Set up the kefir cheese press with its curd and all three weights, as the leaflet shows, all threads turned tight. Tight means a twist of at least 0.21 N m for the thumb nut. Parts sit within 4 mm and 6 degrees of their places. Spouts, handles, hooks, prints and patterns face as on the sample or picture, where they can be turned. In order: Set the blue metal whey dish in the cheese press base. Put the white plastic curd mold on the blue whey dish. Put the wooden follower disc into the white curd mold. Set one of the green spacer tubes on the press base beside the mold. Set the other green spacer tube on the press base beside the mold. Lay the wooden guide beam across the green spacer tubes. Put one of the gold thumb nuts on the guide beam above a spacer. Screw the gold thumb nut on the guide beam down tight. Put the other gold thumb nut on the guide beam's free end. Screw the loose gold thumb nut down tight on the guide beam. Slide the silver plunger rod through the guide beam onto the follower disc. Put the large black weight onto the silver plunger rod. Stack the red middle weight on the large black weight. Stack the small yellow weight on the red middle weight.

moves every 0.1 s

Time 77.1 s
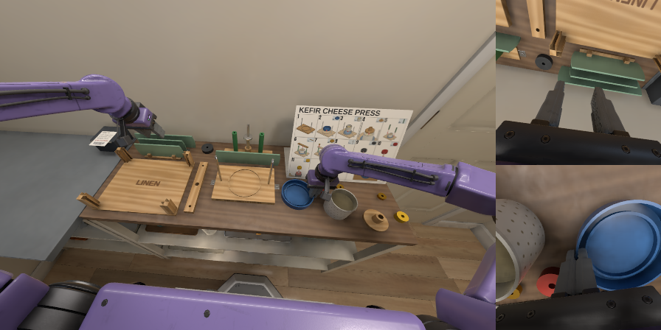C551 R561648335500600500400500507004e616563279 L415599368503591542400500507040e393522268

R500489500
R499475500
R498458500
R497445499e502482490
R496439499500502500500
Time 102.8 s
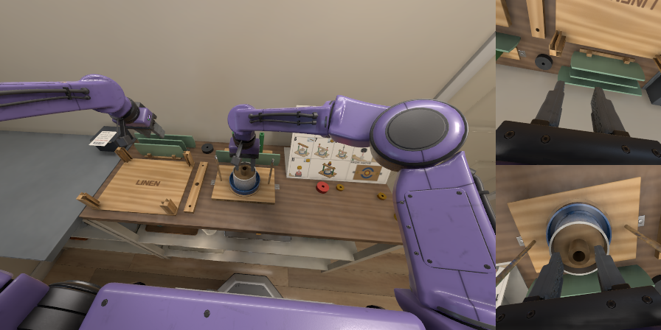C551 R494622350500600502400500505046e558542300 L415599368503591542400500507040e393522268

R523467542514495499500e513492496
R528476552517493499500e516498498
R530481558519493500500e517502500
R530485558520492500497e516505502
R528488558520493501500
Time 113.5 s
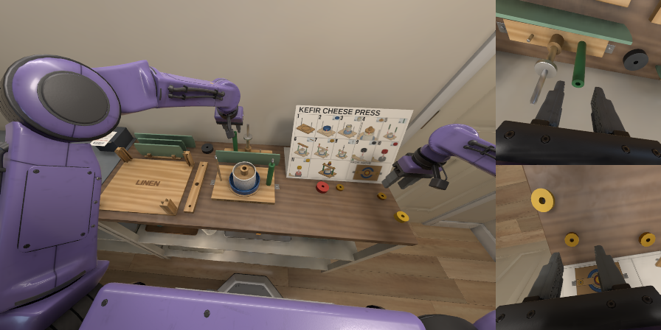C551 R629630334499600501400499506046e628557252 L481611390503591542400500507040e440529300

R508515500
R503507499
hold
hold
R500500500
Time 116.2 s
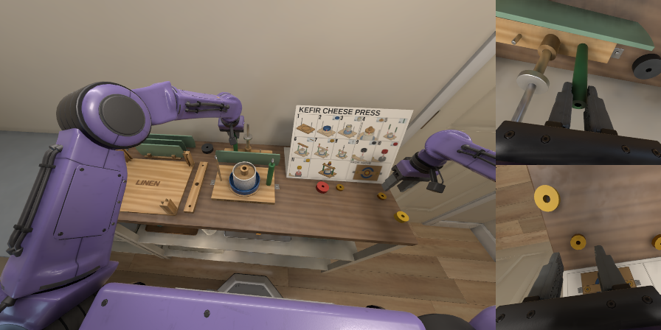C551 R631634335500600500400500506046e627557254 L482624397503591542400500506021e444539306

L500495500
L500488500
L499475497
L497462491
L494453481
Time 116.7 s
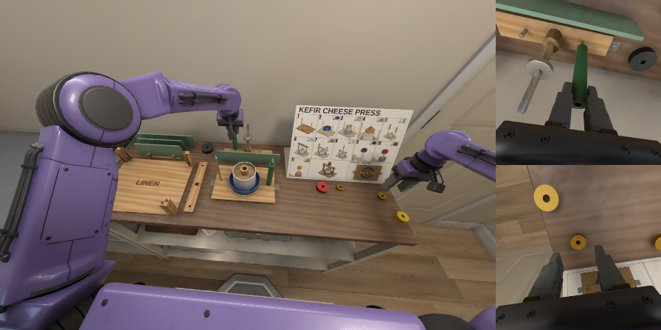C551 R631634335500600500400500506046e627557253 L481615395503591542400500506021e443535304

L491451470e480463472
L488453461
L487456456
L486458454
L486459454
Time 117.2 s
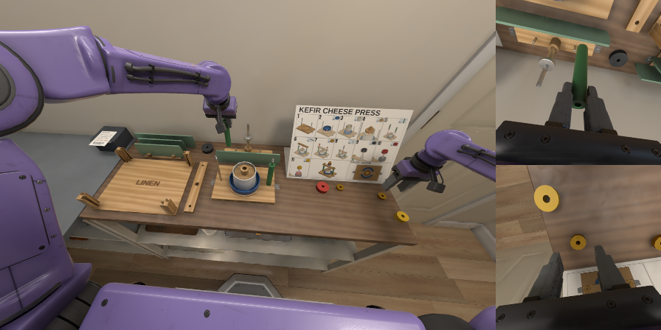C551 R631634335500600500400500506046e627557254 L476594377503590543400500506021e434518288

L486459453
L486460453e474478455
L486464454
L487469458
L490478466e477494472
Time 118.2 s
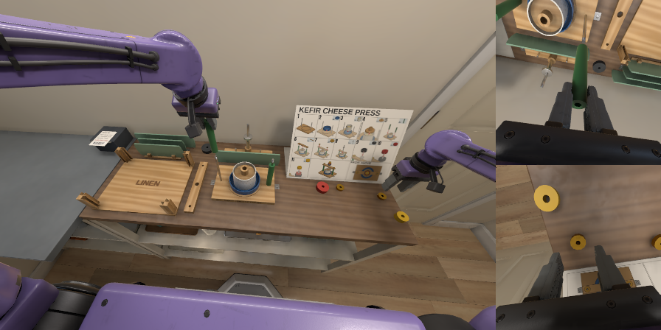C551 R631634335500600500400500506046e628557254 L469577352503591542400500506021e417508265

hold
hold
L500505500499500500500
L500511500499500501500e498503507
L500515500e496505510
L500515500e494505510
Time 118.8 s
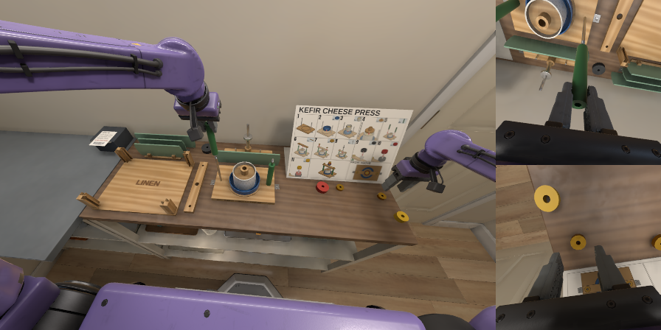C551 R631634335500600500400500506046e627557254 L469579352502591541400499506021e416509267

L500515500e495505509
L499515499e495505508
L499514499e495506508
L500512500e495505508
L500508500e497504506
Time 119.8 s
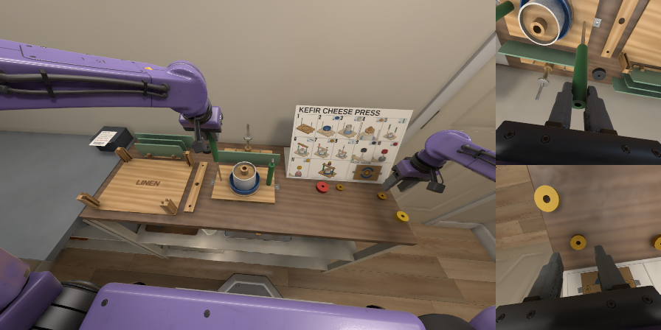C551 R631634335500600500400500506046e627557254 L469589352502591541400499506021e413512272

R500500500 L500534500
L500545500
L500552500e513506519
L500553499e515507521
L500549499
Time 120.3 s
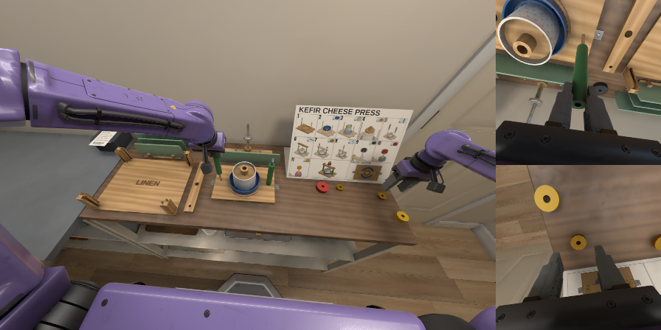C551 R631634335500600500400500506046e627557254 L469610352502591541400499506021e418514278

L499543499
L500532499
L500521499
L500510499
hold
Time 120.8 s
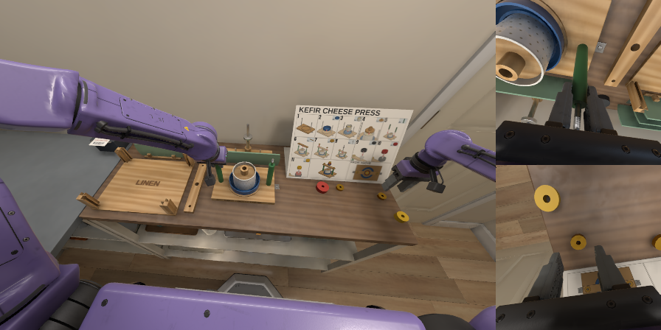C551 R631634335500600500400500506046e627557254 L469621352502591541400499506021e425515284

hold
hold
L500500500499500500519
hold
hold
hold
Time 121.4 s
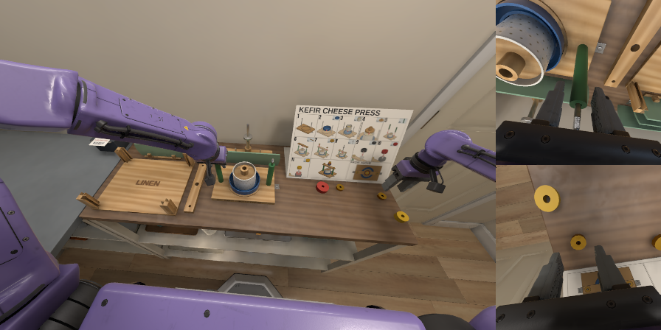C551 R631634335500600500400500506046e627557254 L469621352502591541400499506040e425515284

L500499499
L500493497
L499484493
L498469486e481492479
L494460480498500500504e472492473
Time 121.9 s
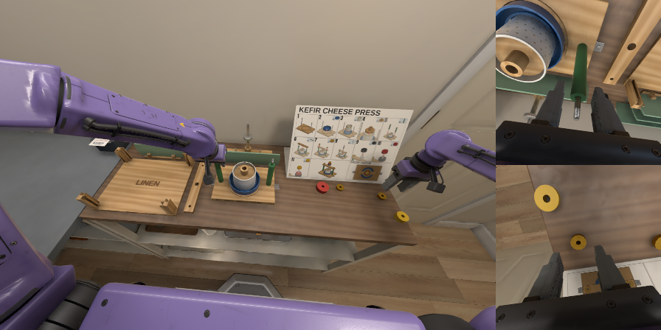C551 R631634335500600500400500506046e627557253 L468616350502591541400499506040e422514280

L483468479493500501500e463500479
L471487483486500501507
L463515493482500501500
L460536502480501501503
L461549507481501501500
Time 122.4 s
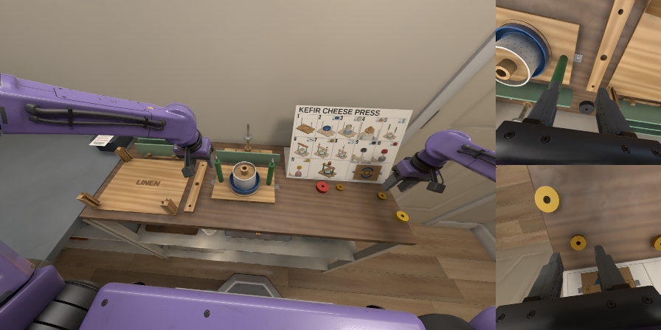C551 R631634335500600500400500506046e628557254 L457613344501597523400500507051e407518278

L465553507482500501500e487533534
L471554505486500501500e492533533
L476553504489500501500e496532530
L485544503493500501500e500524523
L493531502497500501503
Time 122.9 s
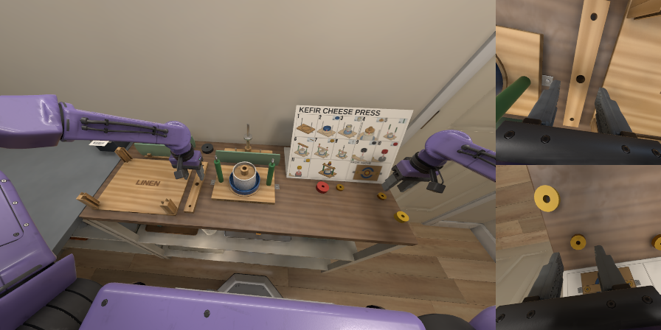C551 R631634335500600500400500506046e628557254 L444637347500600501400500507051e403532292

L498516501
hold
hold
hold
hold
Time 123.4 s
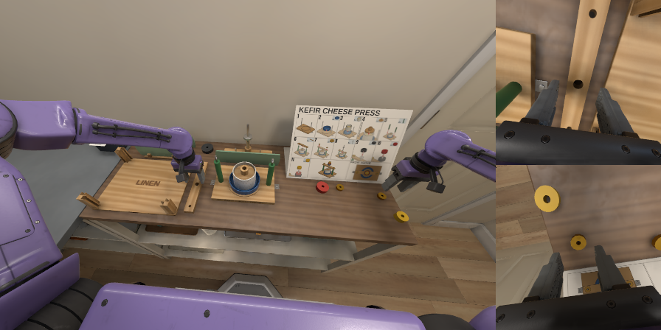C551 R631634335500600500400500506046e627557254 L443641347500600500400500507054e404534294

hold
hold
L500505499
L500511499
L500519500
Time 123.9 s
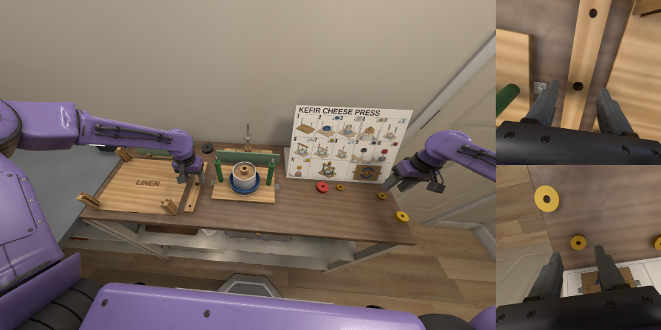C551 R631634335500600500400500506046e627557254 L443644347500600500400500507054e404535295

L500523501
L500521500
L500516500
hold
hold
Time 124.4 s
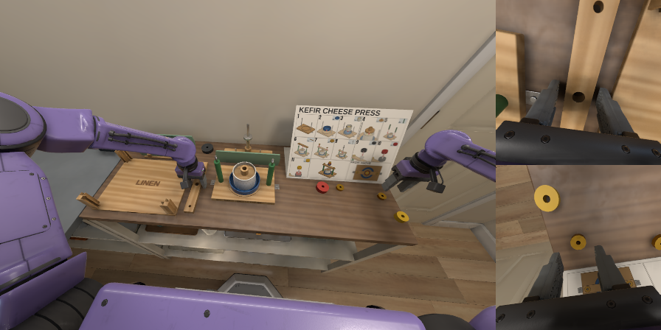C551 R631634335500600500400500506046e627557254 L443651347500600500400500507054e406538299

hold
L500500500500500499472
hold
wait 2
L500499500
L500491500e496498496
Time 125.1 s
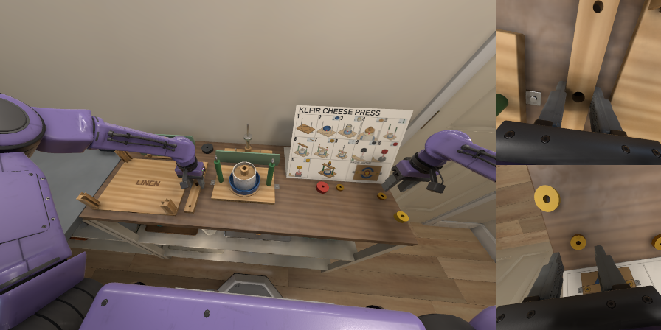C551 R631634335500600500400500506046e627557254 L444651347500600500400500507036e406538299

L500481500e494493492
L501463499500498500500e493484484
L503448499500496500500e495477479
L508438500500493500500e499473476
L512436500499490501500e505473478
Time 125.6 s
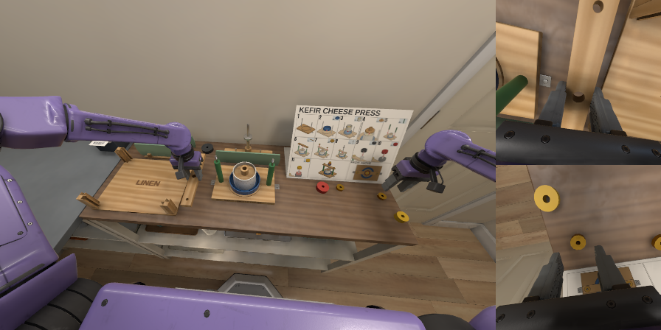C551 R631634335500600500400500506046e628557254 L445634347501600501400501503036e403531291

L518439500499485501500e513473481
L522445501499480500500e519475484
L525454501500478500500e523478488
L526462501500477500500
L525470500500478500500
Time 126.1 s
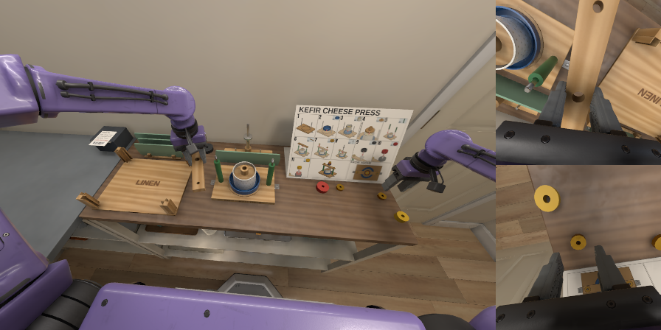C551 R631634335500600500400500506046e627557254 L454610347500600500403500474036e411520284

L525476501500477500500
L525481501500478500500
L525484501500477500500
L525486501500478499500
L525488500500478499500e523494498
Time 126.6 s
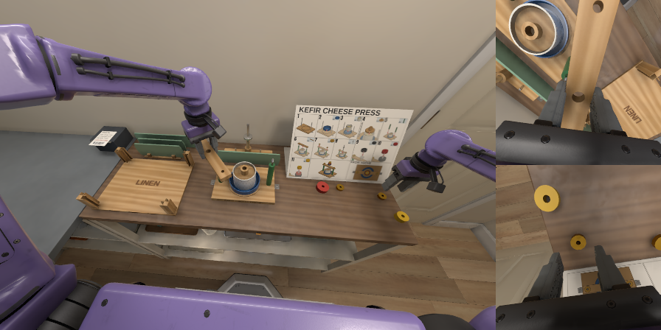C551 R631634335500600500400500506046e627557254 L465601348500600500419500442036e424514282

L525489501500478500500e523495499
L525491501500477500500
L525492501500477500500
L525493500500478500500
L525493500500478500500
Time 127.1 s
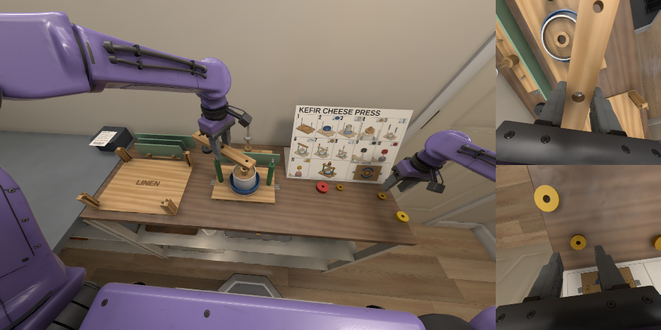C551 R631634335500600500400500506046e627557254 L477598348500600500445499417036e436513282

L525493501500478500500
L525495501500477499500
L525498501501477499500
L525502501501478500500
L523506500500479500500
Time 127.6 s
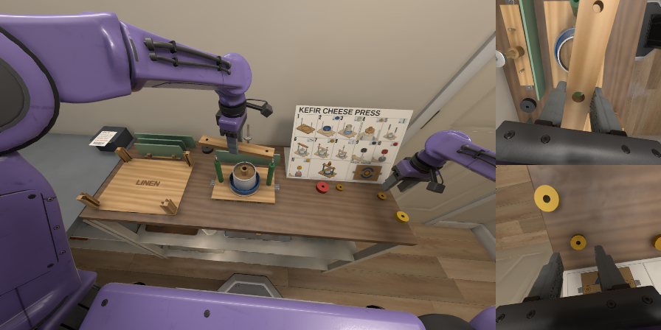C551 R631634335500600500400500506046e627557254 L488596349500600500477500403036e448513281

L518511500500484500500
L511514500500490500500e509506505
L505513500e503504505
L501508500e500502503
L499504500
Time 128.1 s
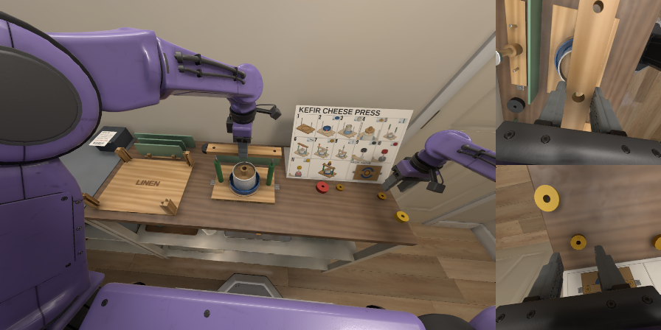C551 R631634335500600500400500506046e627557254 L494601349500600500493500400036e453515282

hold
hold
hold
L500504500
L499509500
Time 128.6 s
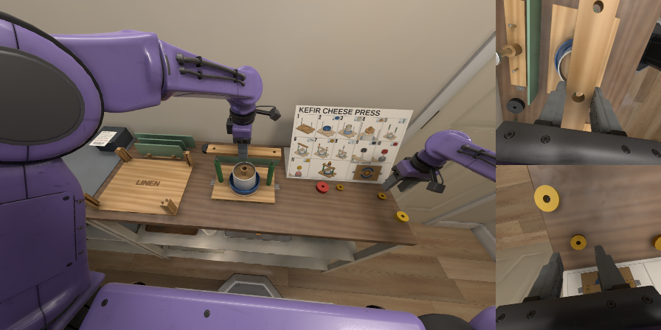C551 R631634335500600500400500506046e627557254 L494602349500600500492500400036e453515282

L499513500
L500513500
L500512500
L500511500
L500511499
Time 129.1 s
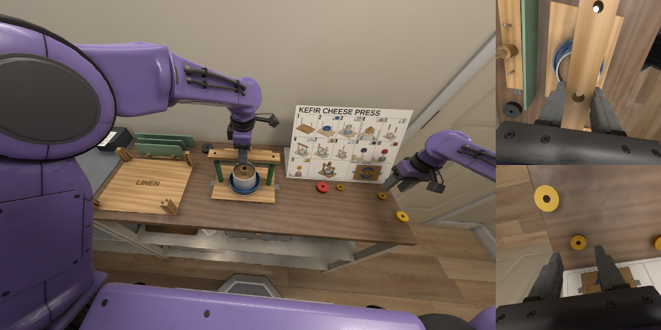C551 R631634335500600500400500506046e627557254 L493608349500600500492500400036e454517284

L500510498
L500507498
L500504500
L500502501500500500500
hold
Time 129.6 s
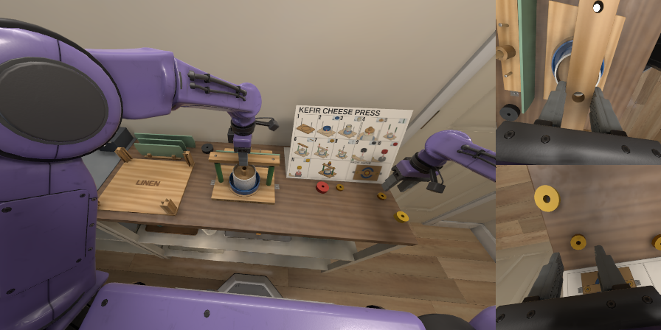C551 R631634335500600500400500506046e627557254 L494611349500600500492500400036e455518285

L499501502
L499501502
L500501501
L500502499
L500504499
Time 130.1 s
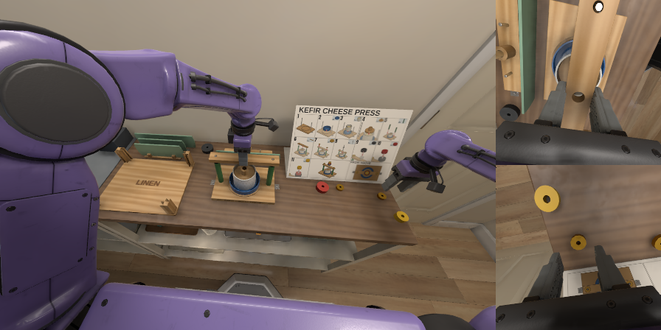C551 R631634335500600500400500506046e627557254 L493612349500600500493500400036e455518285

L500507499
L500508500
L500508500
hold
L499502499
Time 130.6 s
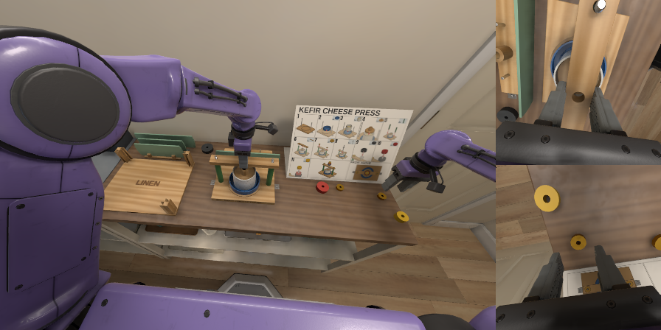C551 R631634335500600500400500506046e627557254 L494615349500600500493500400036e455519286

hold
hold
L500500500
hold
L500500500500500500518
hold
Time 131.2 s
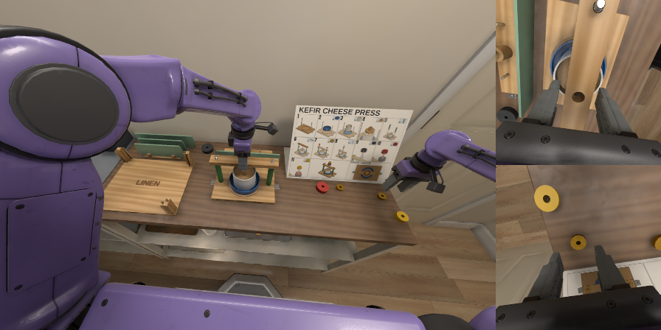C551 R631634335500600500400500506046e627557254 L493615349500600500493500400054e455519286

hold
hold
R500504500 L500495500
R500511500 L500488500
R500517500 L491480502500503501500
R500520499 L474477505500509503503
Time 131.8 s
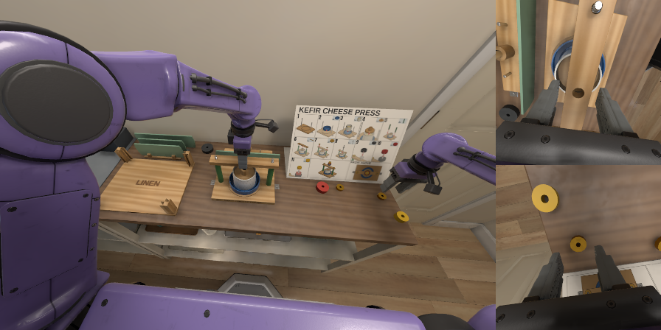C551 R631637335500600500400500507046e627558255 L493611349499600500492500400054e455518285

R500516499 L457479508501515505504
R499509500 L447486509501518506500e471491497
L443491510502520507500e470493498
L442495511502521508500e470495497
L442496512503521508505e471496496
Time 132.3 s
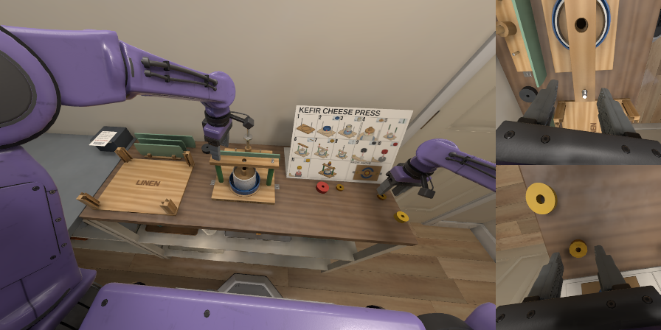C551 R631642335500600500400500507046e627558256 L471605353491600504465500406058e442514283

L443497512503521507500
L443497512504521507500
L442498512504521507500
L442498512505520506504e466499492
L443498512505520506500e463501492
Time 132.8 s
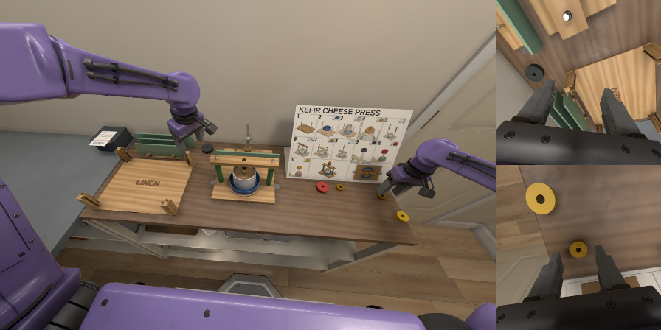C551 R631641335500600500400500507046e627558256 L447604358484598513439500421067e428512280

L444498512506521506500e461502490
L444498512506521506500e461504489
L444498512506521505504e459507488
L444498513506520504500e457511487
L445498513506520504500e456514486
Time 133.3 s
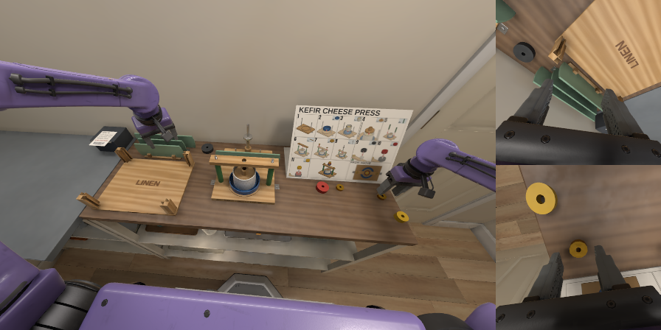C551 R631642335500600500400500506046e627558256 L419603364483594528415500448071e409515275

L446498513507520504500e455518484
L452498511506518503503
L463499508505514502500
L477499505503509501500
L489499502502504501500
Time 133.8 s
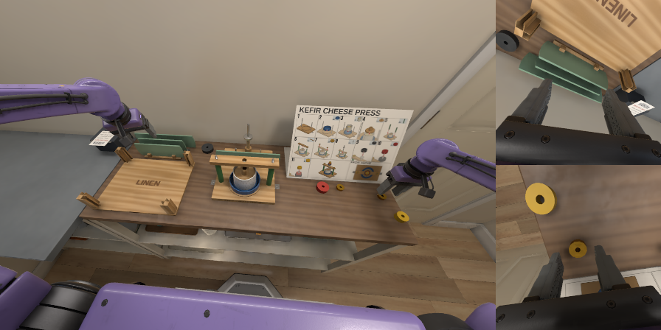C551 R631641335500600500400500506046e628558256 L400602368489591540404501471074e393523269

L497499501
hold
hold
hold
R500505500
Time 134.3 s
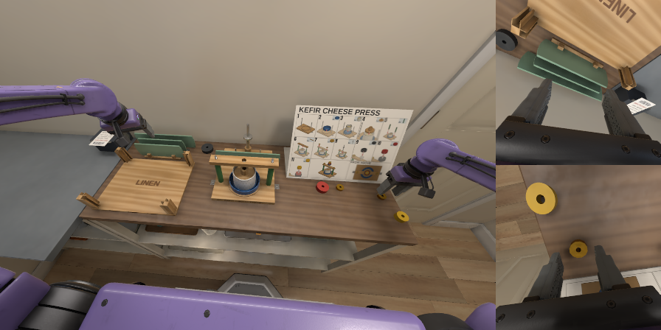C551 R631641335500600500400500506046e627558256 L398602368488591541404500472074e392523268

R500511500
R501518500
R501522501
R500520501
R500515500
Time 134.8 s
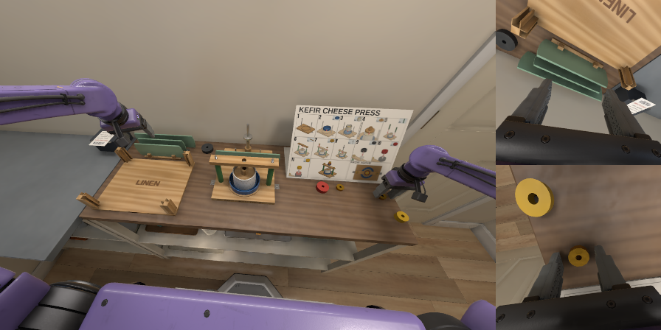C551 R631649335500600499400500506046e626560259 L398602368488591541404500472074e392523268

R500507500e501505500
hold
hold
hold
hold
R500500500500500500474
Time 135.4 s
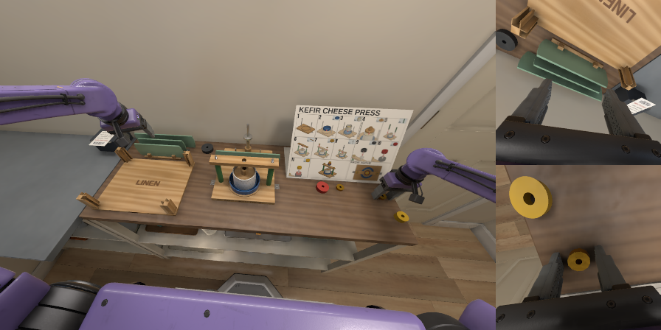C551 R631651335500600500400500506046e627561259 L399602369488591541404500472074e392523268

hold
hold
hold
R500496500
R499489500500500500491
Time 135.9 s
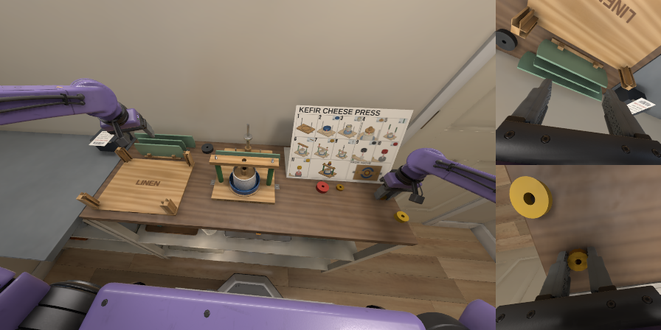C551 R631651335500600500400500506027e627561259 L399602368488591541404500472074e392523268

R494477501500498500500
R484464502500494500500
R471458503500489500500
R459459504500484500500
R451464505500480500500e495485503
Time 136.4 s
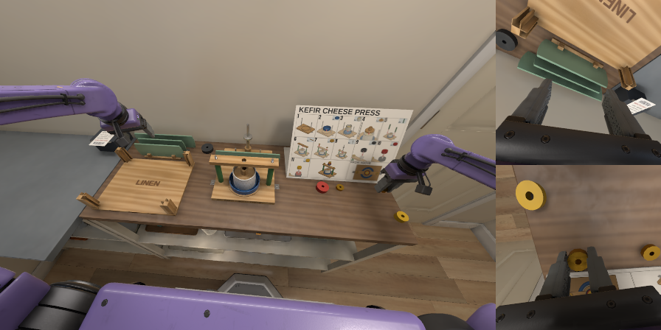C551 R622636336500600500400500495027e627556256 L398602369488591541404500472074e392523269

R447469506500479500500e493485508
R446472507500478500500e491485511
R446475506500479501500e489484514
R446477506500479501500e488485516
R446479506500479501500
